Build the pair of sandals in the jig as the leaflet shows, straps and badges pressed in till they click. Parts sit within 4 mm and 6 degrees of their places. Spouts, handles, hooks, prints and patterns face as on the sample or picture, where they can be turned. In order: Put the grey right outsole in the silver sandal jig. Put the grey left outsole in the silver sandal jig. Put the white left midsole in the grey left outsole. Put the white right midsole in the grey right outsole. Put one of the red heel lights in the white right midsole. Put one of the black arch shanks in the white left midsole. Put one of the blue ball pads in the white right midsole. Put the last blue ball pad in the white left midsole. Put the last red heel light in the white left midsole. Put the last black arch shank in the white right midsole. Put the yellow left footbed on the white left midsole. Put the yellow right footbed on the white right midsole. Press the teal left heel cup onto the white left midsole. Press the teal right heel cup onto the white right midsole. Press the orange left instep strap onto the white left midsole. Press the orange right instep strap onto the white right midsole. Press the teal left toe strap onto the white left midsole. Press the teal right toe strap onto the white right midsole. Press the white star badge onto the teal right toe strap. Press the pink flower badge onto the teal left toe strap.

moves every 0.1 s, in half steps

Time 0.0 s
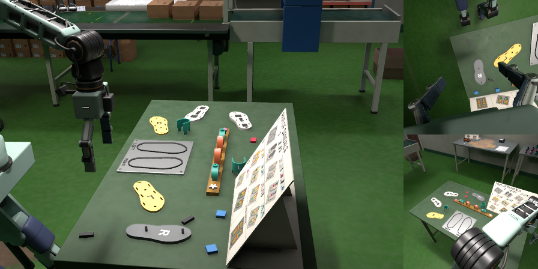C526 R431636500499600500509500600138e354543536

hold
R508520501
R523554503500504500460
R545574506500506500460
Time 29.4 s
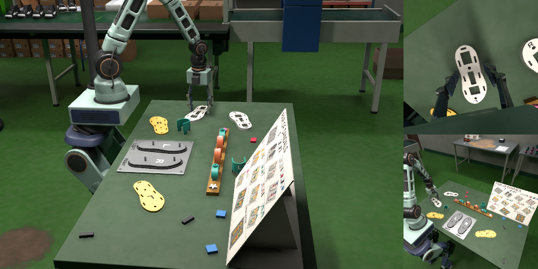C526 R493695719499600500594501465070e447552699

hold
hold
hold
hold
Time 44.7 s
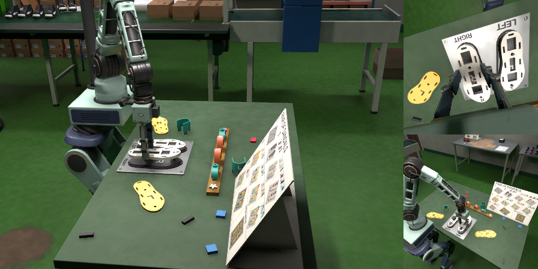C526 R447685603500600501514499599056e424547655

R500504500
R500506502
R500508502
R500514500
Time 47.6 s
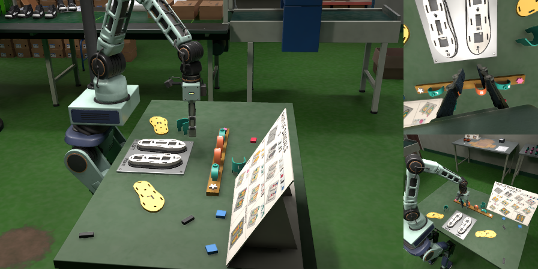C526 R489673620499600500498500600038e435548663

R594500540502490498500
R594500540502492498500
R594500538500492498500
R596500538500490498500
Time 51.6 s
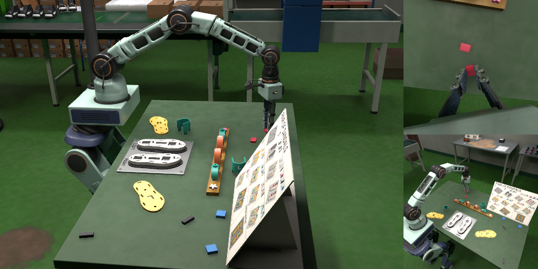C526 R558684648500600500475500597021e478582666

R428434473498508502500
R417450470498508502500
R411464467497508504500
R407482466497508504500
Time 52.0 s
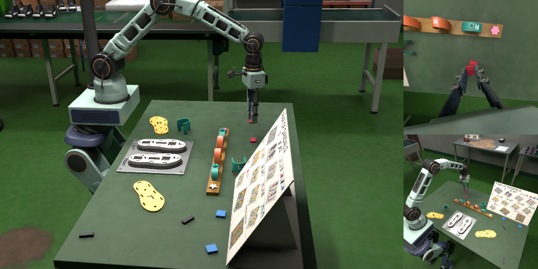C526 R541673642499600498480502598021e464566666

R403494464497510504500
R405500464499510504500
R405500464498508502500
R405500466496508503500
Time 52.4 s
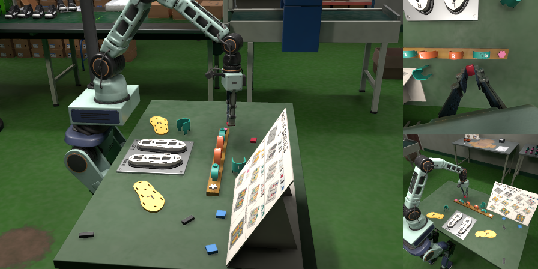C526 R520672634498600496487504599021e451556666

R403500464497510504500
R405500464497510504500
R405500464497508504500
R405500466496508503500
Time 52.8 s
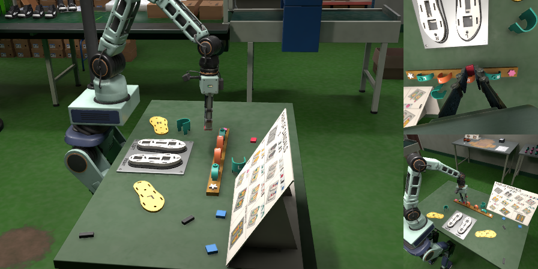C526 R498672627496600493494506600021e440549667

R405502464496510503500
R405500464499510504500
R407500466499508504500
R405500466497508504500
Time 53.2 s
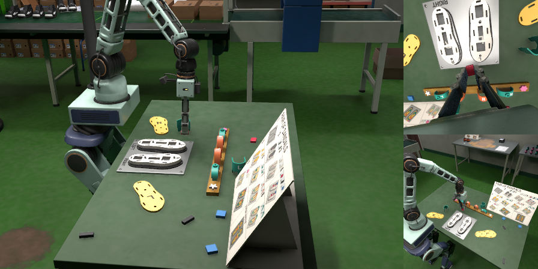C526 R477672619494599492501508600021e430545668

R403500464497508504500
R405500464496510503500
R405504464496510503500
R407514466497508504500
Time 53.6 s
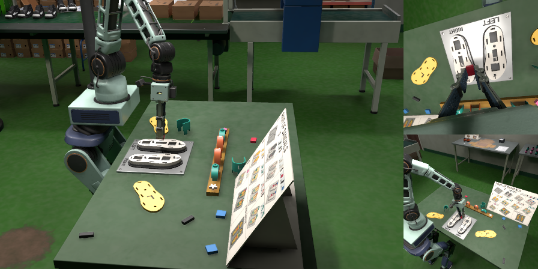C526 R455672612492599490507511599021e421543669

R411528467499508504500
R426546473499508504500
R445556479496506503500
R468546488
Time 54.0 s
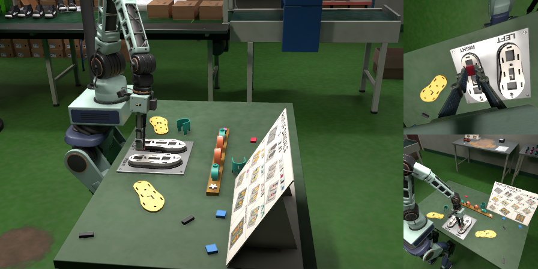C526 R439681606489599489513512598021e422544664

R487528496
R498514500
R502504500
hold
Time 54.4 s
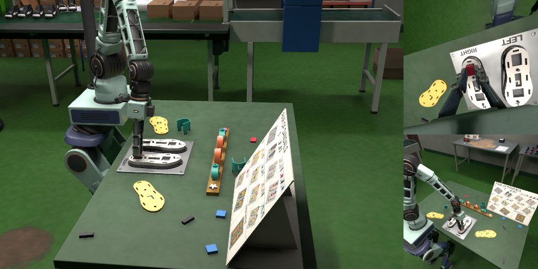C526 R438685605489599489513513598021e424545661

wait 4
R500504500
R500510500
hold
R502504500
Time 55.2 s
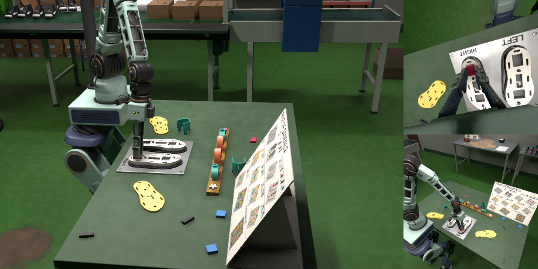C526 R438687605489599489513513598021e425546660

R504502501
R504502501502500500500
R500502500505500495500
R497506496511500489500
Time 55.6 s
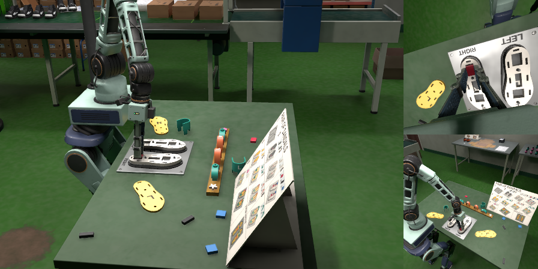C526 R438687606490599490513511599021e425546659

R493508495516500486500
R493506495516500486500
R498502498509500491500
R500500500
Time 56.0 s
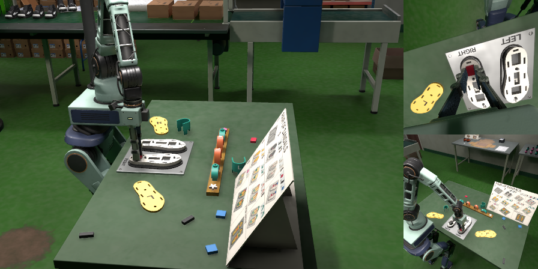C526 R437688605499600500513500599021e421547654

R500500500500500500500
hold
R500500500500500500510
hold
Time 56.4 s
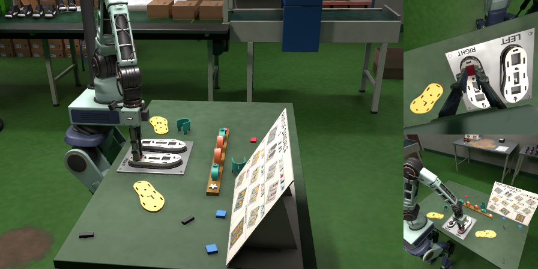C526 R437688605499600500513500599022e421547654

hold
hold
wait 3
R500494500
R500488500
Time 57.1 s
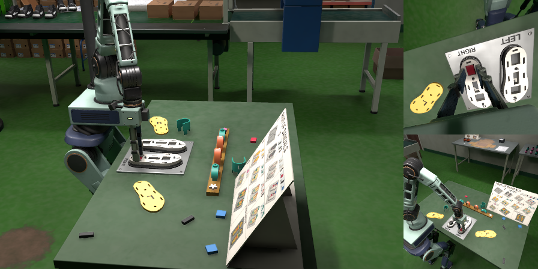C526 R437688605499600500513500599031e421547654

R500480500
R500474500
R500476500
R500484500
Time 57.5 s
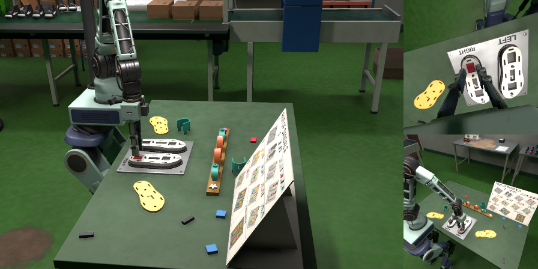C526 R437683605499600500513500599031e419545658

hold
R500498500
hold
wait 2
B500498500
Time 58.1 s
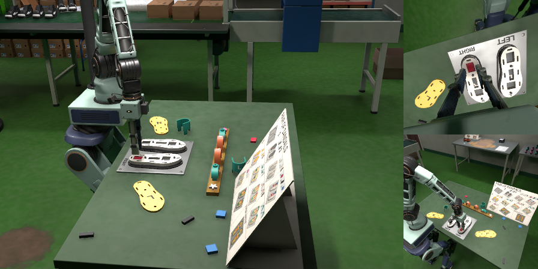C526 R437682605499600500513500599031e418545658

B499494500
B499490500
B498486500
B498482500
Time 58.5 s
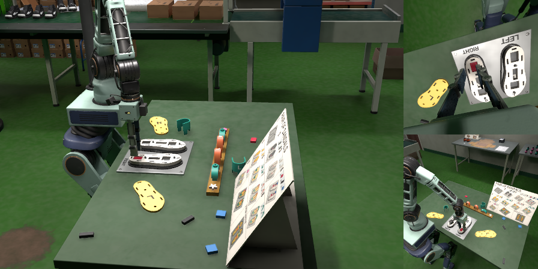C526 R436682601499600500513500599031e417545655

B497479500
B497476500
B497473500
B496470500
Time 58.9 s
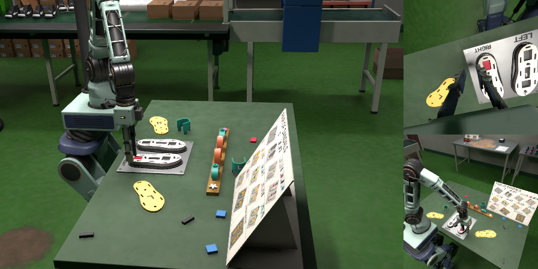C526 R433682591499600500513500599031e415545644

B496468501
B496465501
B495464500
B495463500
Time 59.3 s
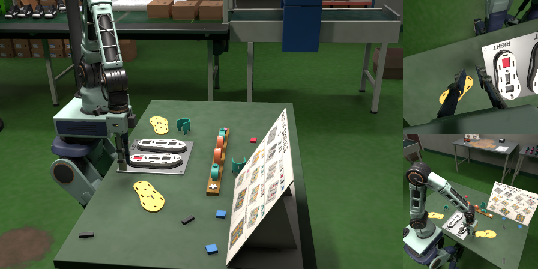C526 R430682576499600500513500599031e411545630

B495463500
B496462500
B495462500
B495463501
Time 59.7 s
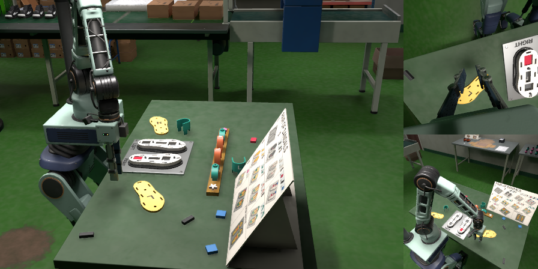C526 R425682560499600500513500599031e406545614

B495464501
B496466500
B496468500
B497470500
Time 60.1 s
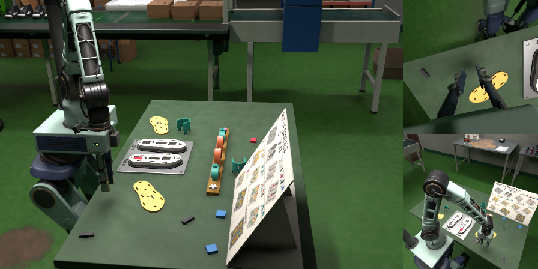C526 R421682545499600500513500599031e402545599

B497473500
B497476500
B497479500
B498482500
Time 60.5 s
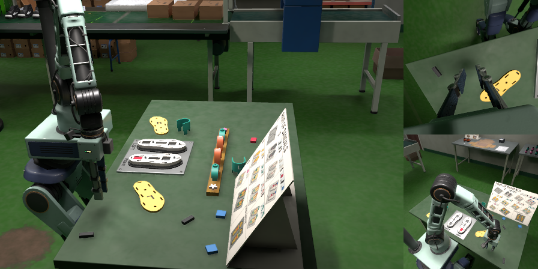C526 R419682535499600500513500599031e400545588

B498486500
B499490500
B499494500
hold
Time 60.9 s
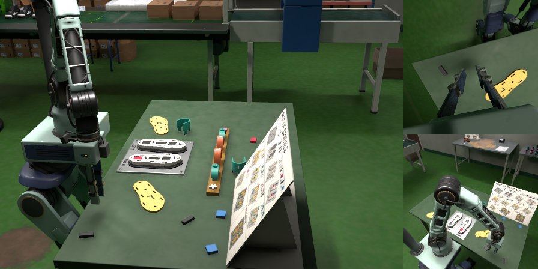C526 R417682530499600500513500599031e398545583

hold
hold
hold
R502500500
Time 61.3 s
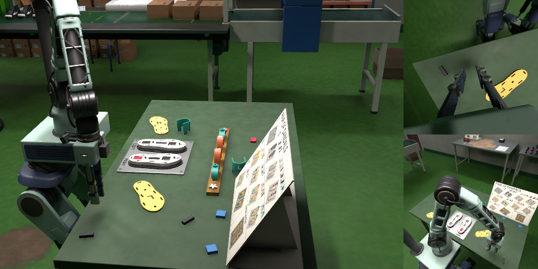C526 R417682530499600500513500599031e398545583

R512500498500496500500
R528500496500488500500
R553500491500478500500
R575500488500472500500
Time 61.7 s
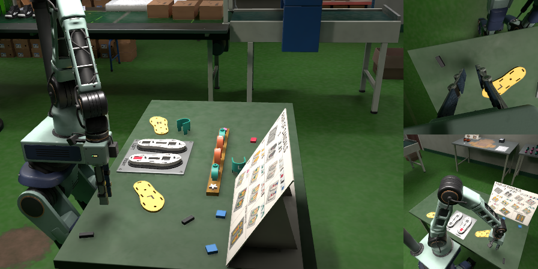C526 R426682528499600500501500600031e401546582

R587500487500466500500
R593500486500464500500
R593500486500464500500
R593500486500464498500
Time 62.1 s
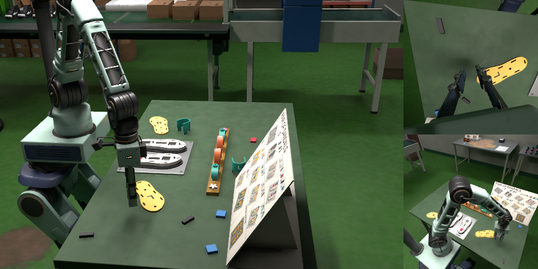C526 R446682525499600500474499597031e409550577

R593500486500464498500
R593502486500464498500
R593508484500464498500
R593516484500464500500
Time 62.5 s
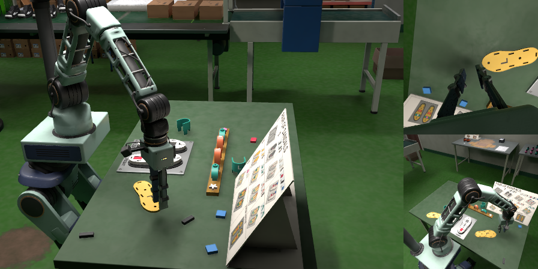C526 R467683521499600501449499586031e418556571

R589528486500466500500
R581534487500468498500
R561528490500476498500
R537518493498486498500
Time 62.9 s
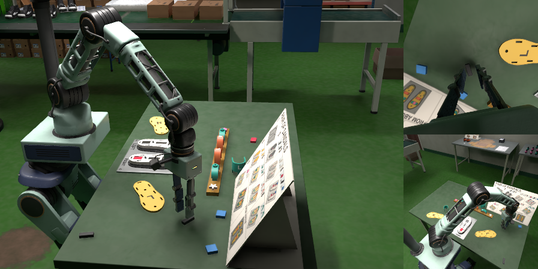C526 R482690519498600501432498573031e428566564

R516508496498494498500
R504502499
R500500500500500498500
hold
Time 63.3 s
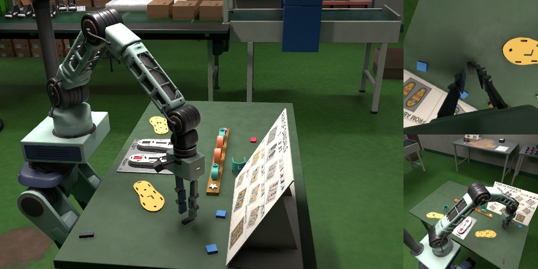C526 R483690519499600500430499572031e429567563

hold
R500506500500502500500
R502514500500504498500
R502518500
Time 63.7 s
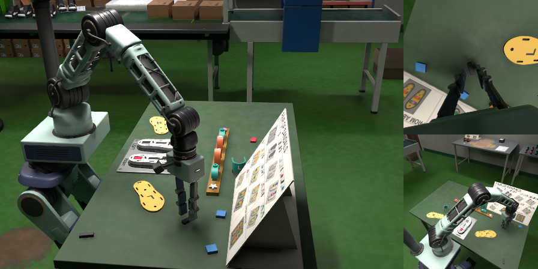C526 R484692519500600500432500573031e429568563

R500518500
R498514500
hold
R500502500
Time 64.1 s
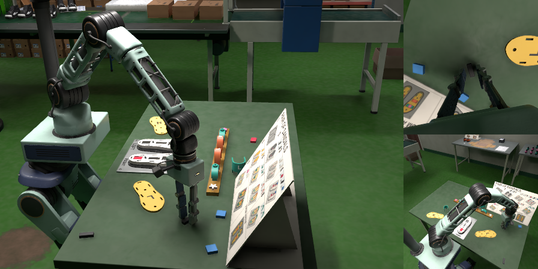C526 R483694519500600500432500573031e430569562

R500502500500500500469
hold
hold
hold
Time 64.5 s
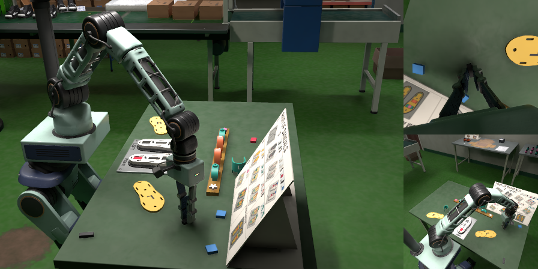C526 R484695519500600500432500573013e430569562

hold
hold
hold
hold
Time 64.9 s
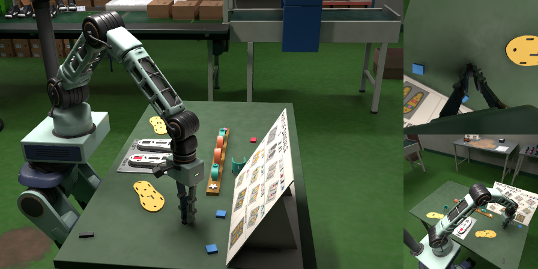C526 R484695519500600500432500573013e430569562

hold
hold
R500486502
R499472508500502500500
R492452529498506500500
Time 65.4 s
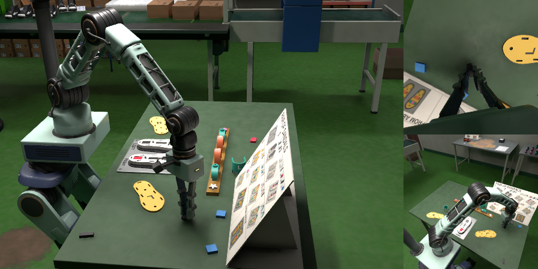C526 R483691520500600500433500574013e429567564

R487440554498512500500
R482444579496518499500
R476464596496522499500
R475484602496522501500
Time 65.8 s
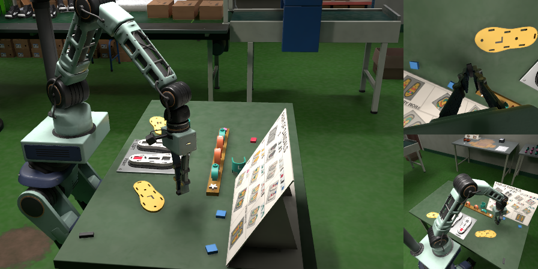C526 R479680538502600496444505583013e423555578

R475496602496522501500
R475500602496522501500
R475500604496522501500
R475500604496524501500
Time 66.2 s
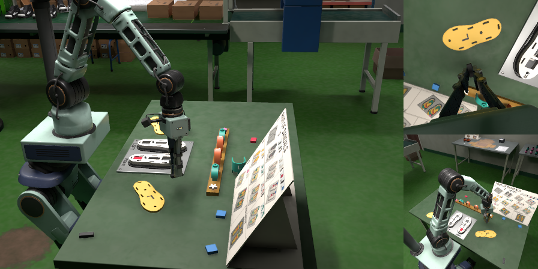C526 R473680561501600491459508591013e417548592

R475500604496524501500
R475500604496524501500
R473502604496524501500
R473502604496524501500
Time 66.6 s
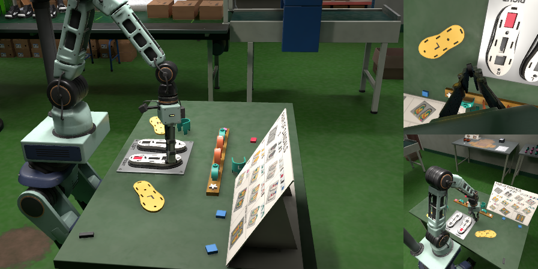C526 R468680584499599487475513596013e412544604

R476500606496524501500
R476500606496524503500
R475500604496524503500
R474502606496524503500
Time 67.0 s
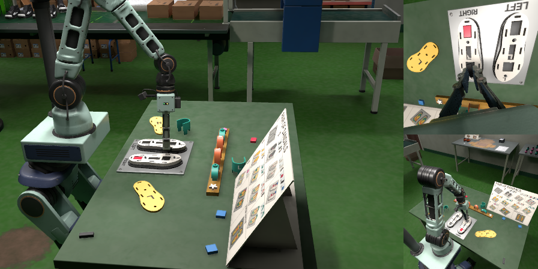C526 R463680607496598483493517598013e410543612

R474502606496524503500
R475506602498524502500
R476510594498522502500
R482516575498518502500
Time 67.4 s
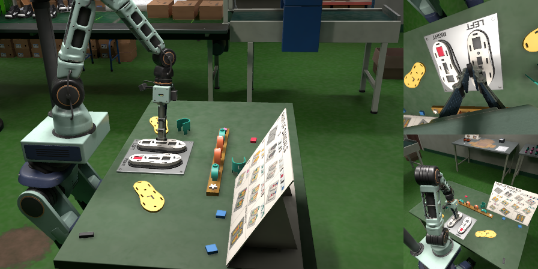C526 R457682629491598480509521597013e412545619

R488522550500512502500
R495520525
R501514508
R502506500500500500500
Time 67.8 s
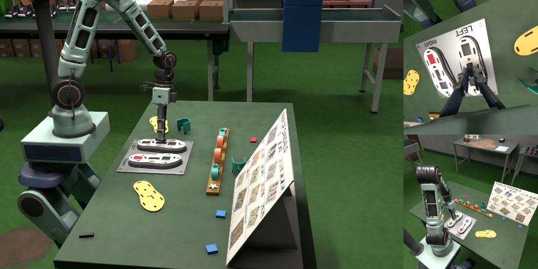C526 R456685634490598481512520597013e416547622

hold
hold
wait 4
R498506500
R498510500
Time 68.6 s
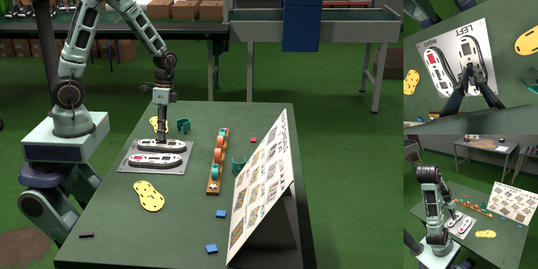C526 R456686634490598480512521597013e417547623

R500508500
R502504502
R504502501
R504502501502500500500
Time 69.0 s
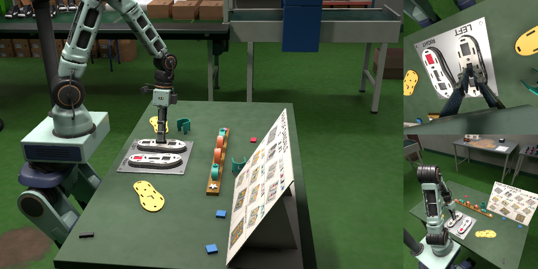C526 R457687634490598480512521597013e418547623

R502504498509500495500
R497506494519500489500
R493506493524500487500
R495506493527500488500
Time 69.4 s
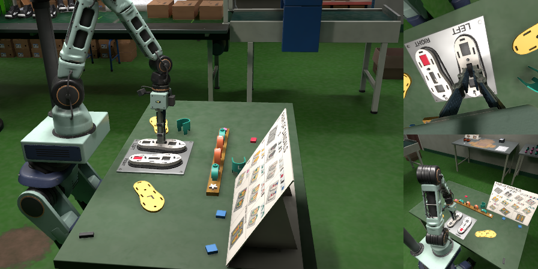C526 R456688633496600492513508599013e414545619

R497502496517500492500
R500500498
hold
hold
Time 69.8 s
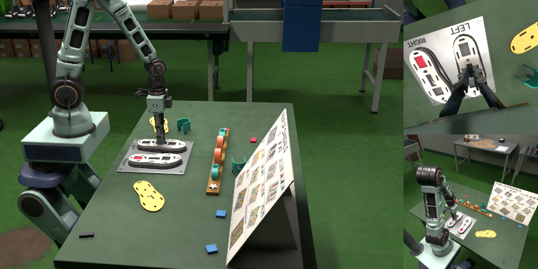C526 R456688633500600500514500599013e411544616

R500500500500500500510
hold
hold
hold
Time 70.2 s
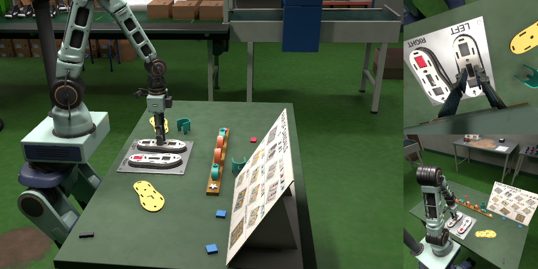C526 R456688633500600500514500599023e411544616

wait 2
R500496498
R501490496
R504480485
R510472470500498500521
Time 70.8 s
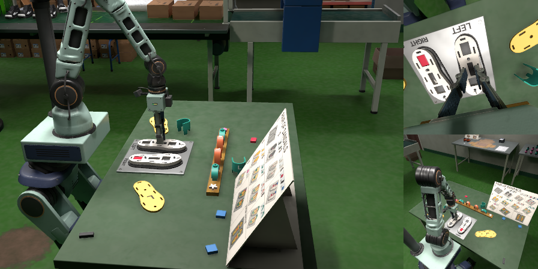C526 R456686631500600500513500599023e409543615

R518474441500496500500
R526482418500494500500
R528492406498494502500
R530498403498494500500
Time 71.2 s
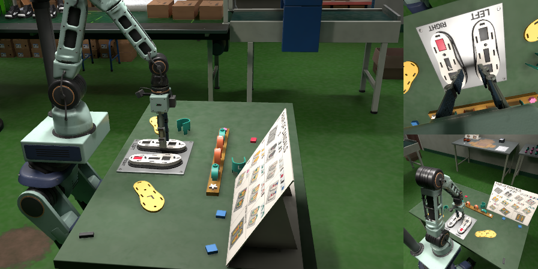C526 R461682615499600500510500600044e407543610

R531500399498492500500
R529500399498492500500
R529500399498494500500
R530500403498494498500
